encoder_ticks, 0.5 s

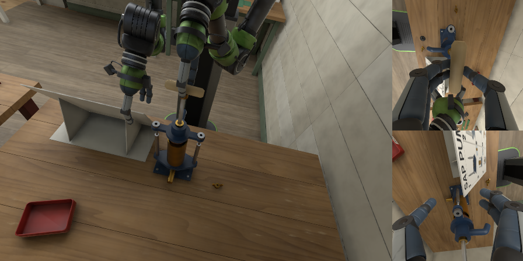R joints -14 8 121 -13 -91 -164, 523 -135 300, 0 0 -100, -99 11 0, 82, tips 0 -50 146, 12 49 146, -12 49 147. L joints -32 23 122 -24 -100 -163, 536 2 429, 17 0 -99, 99 -1 17, 16, tips 0 16 145, 12 -18 147, -12 -17 147. Torso joints 724. Base. Camera 903 57 742, -62 0 -79, -18 97 14
1885,2141,3420,1900,1018,179,82,0,-50,146,12,49,146,-12,49,147,1680,2315,3441,1772,912,196,16,0,16,145,12,-18,147,-12,-17,147,724,0,0,2048

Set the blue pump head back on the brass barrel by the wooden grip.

1885,2140,3421,1900,1018,180,82,0,-50,145,12,49,146,-12,49,147,1680,2304,3440,1773,922,201,1,0,3,140,12,-3,141,-12,-2,141,724,0,0,2048
